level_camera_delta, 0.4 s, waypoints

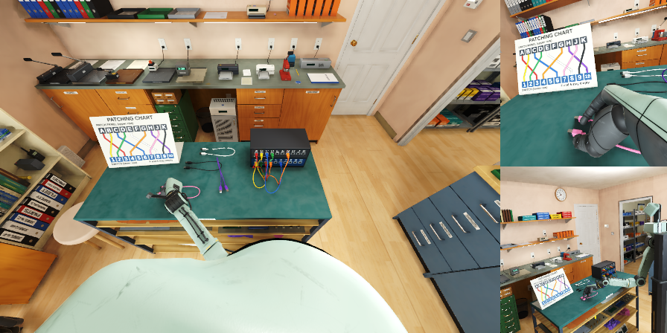R -465 783 441, -71 70 7, 11 1 99, 11, tips 19 34 149, 21 77 150, 8 52 90, -13 48 79. Base. Head 30 52. Camera 1676, 0 79 62, 100 0 0

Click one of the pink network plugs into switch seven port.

R490518502500500500499t500500500i500500500m500500500r500500500 B500500500 E500500
